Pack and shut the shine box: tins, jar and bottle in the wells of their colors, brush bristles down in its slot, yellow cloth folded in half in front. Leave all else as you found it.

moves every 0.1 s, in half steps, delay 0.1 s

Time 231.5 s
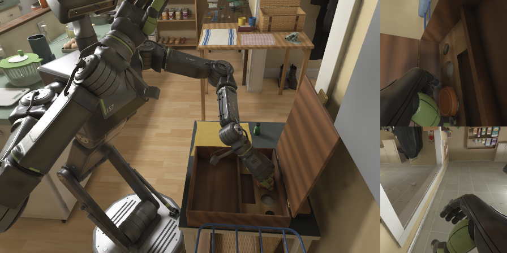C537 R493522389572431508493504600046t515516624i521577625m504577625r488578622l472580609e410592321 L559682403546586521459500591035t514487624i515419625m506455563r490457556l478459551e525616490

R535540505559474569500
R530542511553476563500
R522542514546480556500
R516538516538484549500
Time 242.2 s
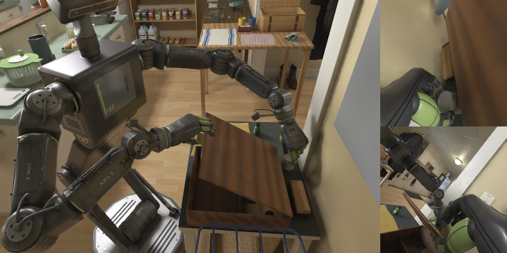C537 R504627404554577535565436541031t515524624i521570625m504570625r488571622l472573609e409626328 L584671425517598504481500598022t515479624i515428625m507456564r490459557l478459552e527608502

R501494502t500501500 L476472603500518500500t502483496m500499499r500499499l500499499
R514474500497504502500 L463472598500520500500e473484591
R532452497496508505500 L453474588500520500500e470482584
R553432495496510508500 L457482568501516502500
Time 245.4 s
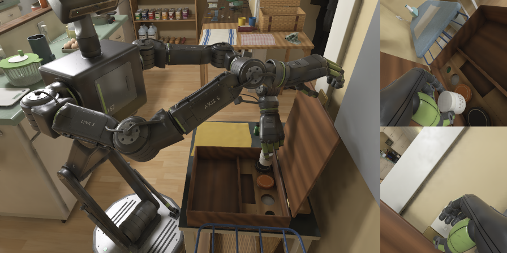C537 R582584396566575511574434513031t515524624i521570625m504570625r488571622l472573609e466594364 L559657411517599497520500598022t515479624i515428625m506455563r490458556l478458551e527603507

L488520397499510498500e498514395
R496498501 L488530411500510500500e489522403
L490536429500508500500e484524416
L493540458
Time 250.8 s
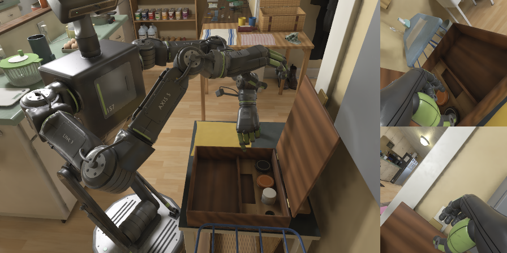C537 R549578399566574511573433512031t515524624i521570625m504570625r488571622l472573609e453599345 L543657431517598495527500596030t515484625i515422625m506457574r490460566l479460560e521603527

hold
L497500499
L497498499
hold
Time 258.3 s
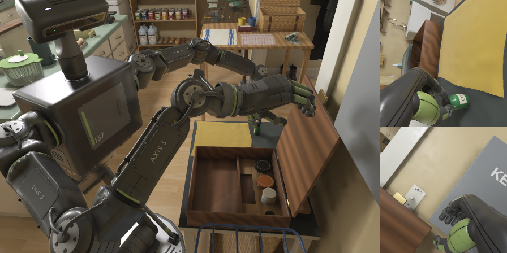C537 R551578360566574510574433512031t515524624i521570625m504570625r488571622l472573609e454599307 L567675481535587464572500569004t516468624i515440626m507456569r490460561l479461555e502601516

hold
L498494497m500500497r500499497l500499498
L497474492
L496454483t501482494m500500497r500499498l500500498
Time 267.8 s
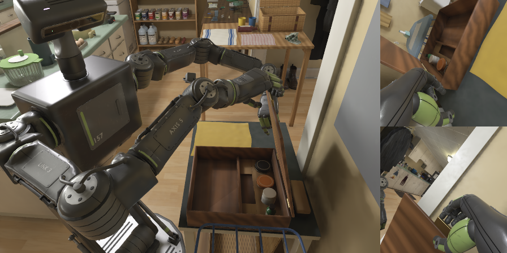C537 R544593399556577532566436538033t515524624i521573625m504570625r488571622l472573609e459587313 L572663455530594482544503590020t515477624i515428625m506456574r490460566l479461559e506600513

R406572511493492512500i500493499
R415580507494492509500i500495500m500502500
R415570507498492501500i500502501
R415572503501492497500i500505501
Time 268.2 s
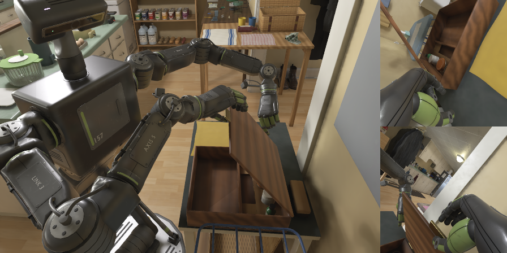C537 R523607402549580533567441544029t515522625i521565624m504568625r488571622l472573609e453596305 L572664456529594482544504590020t515477624i515428625m506456574r490460566l479461559e506600513

R417576503504492495500 L495490489
R425582503504492492500m500501500 L503482466501496502500
R439580503504492492500 L511480439503492505500
R457564501504494495500e455564494 L519488412505488507500
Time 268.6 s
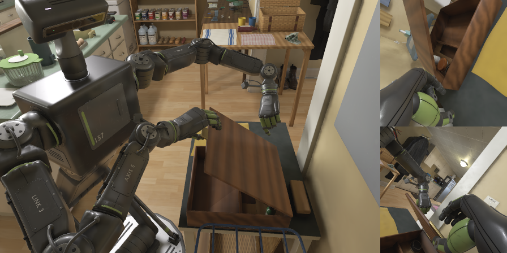C537 R506624403550578538562437547032t515522625i521570625m504570625r488571622l472573609e444616301 L573662452529594482543503590020t515477624i515428625m506456574r490460566l479461559e507601512

R471542500503496498500 L521496396505486507500
R486518500t499502499 L519504390505484507500
L516510389505484507500e542506435
Rt499503500 L515512391502484506500
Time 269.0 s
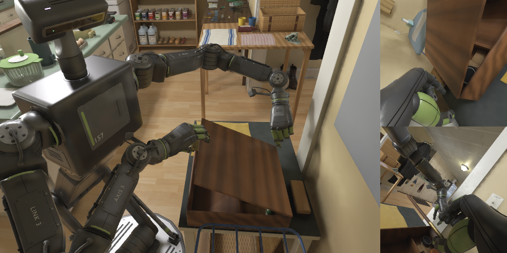C537 R500634404551575541559434547033t515522624i521570625m504570625r488571622l472573609e436626300 L578661431525596489533502594020t515477624i515428625m506456574r490460566l479461559e516603501

L515512391502484506500
L513514392505486507500
R497498499 L512516390503486505500
L514520393503484505500
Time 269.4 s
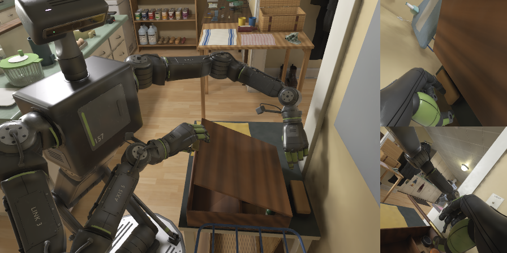C537 R500634404551575541559434547032t515523625i521570625m504570625r488571622l472573609e436626300 L581665408521598494522501597020t515477624i515428625m506456574r490460566l479461559e525605483

L513526409503486505500
L506530438502492503500
Rt500502499 L500528468e500508461
L499512491499498498500e501500484
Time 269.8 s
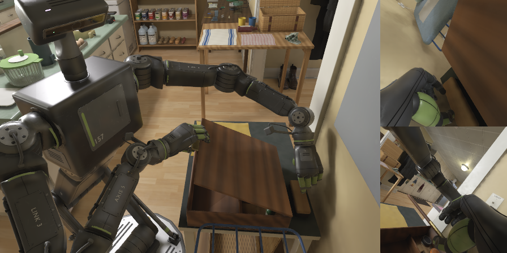C537 R500634403551575541559434547031t515524625i521570625m504570625r488571622l472573609e437627301 L584671388517599498513499599020t515477624i515428625m506456574r490460566l479461559e529609464

Le499502498
hold
Rt500501500 L497498499
hold
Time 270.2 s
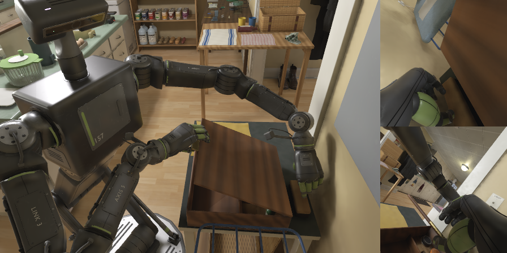C537 R500634404551576541559434547031t515524624i521570625m504570625r488571622l472573609e436626301 L584673387517598498512500599020t515477624i515428625m506456574r490460566l479461559e529609463

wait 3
R499498498
Rt500502500
hold
hold
Lt500501500i500499500
Lt500511501i500486500m500499505r500500503l500500501
Rt499502500 Lt498531499i500465495m498480531r499496520l501502509
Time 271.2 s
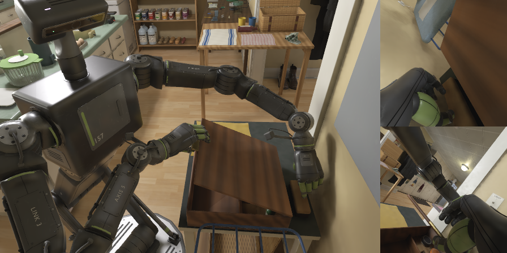C537 R500634404551575541559434547032t516523624i521570625m504570625r488571622l472573609e436626301 L584673387517598498512500599020t515477624i515428625m506456574r490460566l479461559e529609463

Lt499545491i503453486m497443540r496464546l498486536
Lt500545482i506459483m498420524r495425540l493447542
Lt501529484m500438504r498421517l490418515
Li503490493r501449494l490431488
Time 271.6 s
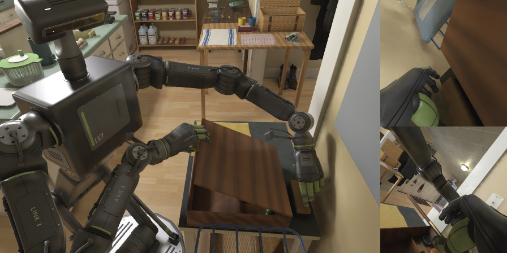C537 R500634403551576541559434547032t515523625i521570625m504570625r488571622l472573609e436626301 L584673387517598498512500599096t514522618i518381614m503404616r486426613l476446598e529609463

Lt502506495m501488495r502481492l498468483
Rt498503499 Lt501503497m500494497r501490494l501491491
L497502499l502497497
L498518501l500497497
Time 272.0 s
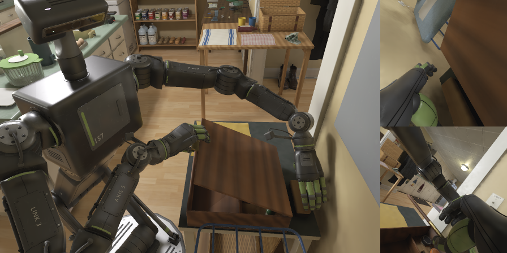C537 R500634403551576541559434547032t515523625i521570625m504570625r488571622l472573609e436626301 L584673387517598498512500599096t515536607i521371607m504371609r487374607l469379587e529609463

L498530501
Rt499501500 L497534499l500499498
L497530502l500499499
L498526508
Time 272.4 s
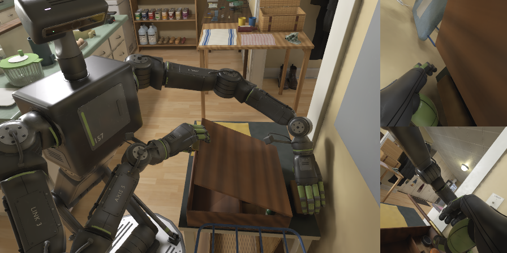C537 R500634404551576541559434547031t515524624i521570625m504570625r488571622l472573609e436626301 L584679387517598498512500599096t515537606i521371607m504370608r487370605l470376584e528612461

Rt499501500 L498514508500500500500
L496506505
Rt500501500
hold
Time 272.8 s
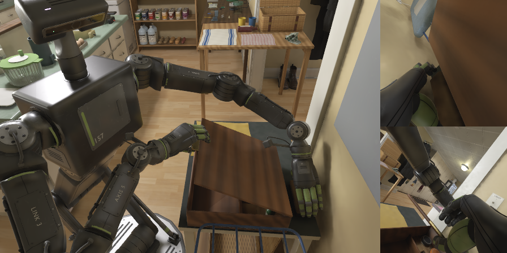C537 R500634404551576541559434547032t514523624i521570625m504570625r488571622l472573609e436626301 L584683389517599498512500599096t515537606i521371607m504370608r487370605l469375583e528615461

Lt500495505i500505505m500505505r500505504l501504505
hold
Lm500505505r500504504l501504505
Lt500497502i500505504m500506504r500504504l502505505
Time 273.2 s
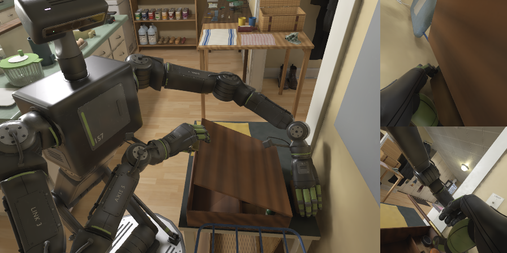C537 R500634403551575541559434547032t515523625i521570625m504570625r488571622l472573609e436626301 L584683389517599498512500599096t515533611i521374611m504374613r487374608l470378588e528615461

Lt500497502i501500500m500506504r500504504l501505505
Lt500497502i500499499m500506504r500505504l501504504
Lt500497502m500505504r500506504l500504504
Lt500497502m500499499r500506504l500504504
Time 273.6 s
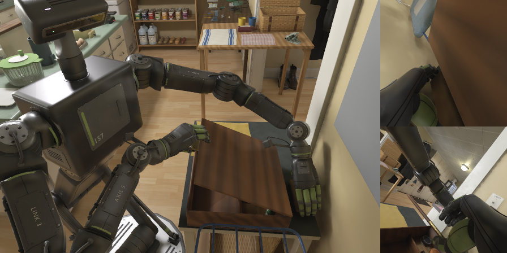C537 R500634403551575541559434547032t515523625i521570625m504570625r488571622l472573609e436626301 L584683388517599498512500599096t515529613i521375611m504380617r488379613l472384593e528615461

Lt500498501i500503502m500501500r500503502l500502501
Lt500494503i500506503m500503500
Rt500502499 Lt500489505i500508504m500505501r500503501l500499499
hold
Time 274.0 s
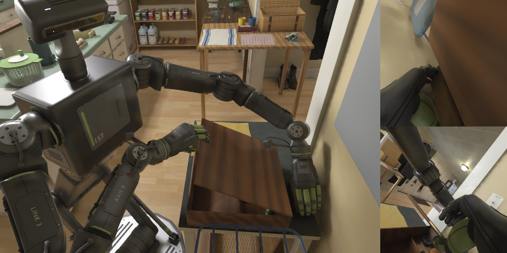C537 R500634404551575541559434547032t515523625i521570625m504570625r488571622l472573609e436626301 L584683389517599498512500599096t516527615i521379613m504381617r487382615l472387595e528615461

Lt500488506i500506504m500507503l500502502
Lt500489505r501502501
Lt499489505i500506504m500508504
Lt499488504i500507503m500508503l500502501
Rt499501500 Lr501502501
L498490501
L496470505
